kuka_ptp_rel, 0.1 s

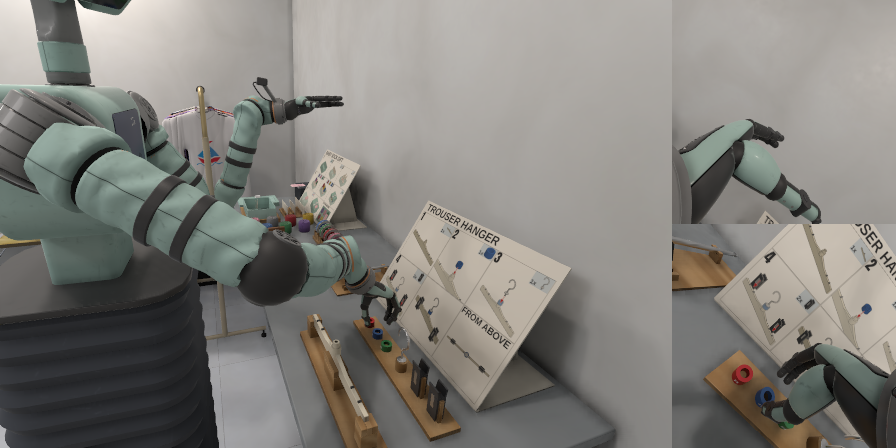R joints 55 34 -76 80 45 -64 91, 533 -109 53, 0 0 -100, 100 5 0, 35, tips 13 16 105, 18 63 105, 3 63 105. L joints 28 8 8 134 39 -77 109, 490 177 508, 64 -77 5, -76 -64 -10, 81, tips 13 10 103, 18 -89 104, 3 -89 105. Torso joints 443. Base. Camera 233 -756 539, 27 90 -34, 96 -28 2

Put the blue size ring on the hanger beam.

R: PTP_REL {A1 -0.21, A2 -0.36, A3 -0.08, A4 -0.60, A5 -0.41, A6 0.43, A7 -0.10}
R: GRIP(31.0)
